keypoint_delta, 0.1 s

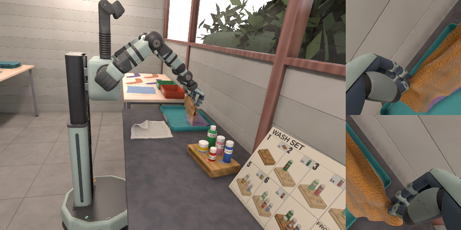R 185 391 1297, -1 100 0, 95 1 32, 0, tips 13 25 104, 18 38 104, 4 35 104, -10 38 102. L 141 390 1481, -1 100 -1, -99 -1 -15, 0, tips 12 -46 99, 19 -56 106, 3 -57 105, -10 -50 102. Base. Camera 578, 3 34 94, 100 -8 0

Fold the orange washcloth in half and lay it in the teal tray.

R500500496t506541476i495478485m502491494r500501500 L499499499501500502501500502t506477484i498527488m501510496r500500500 B504505501
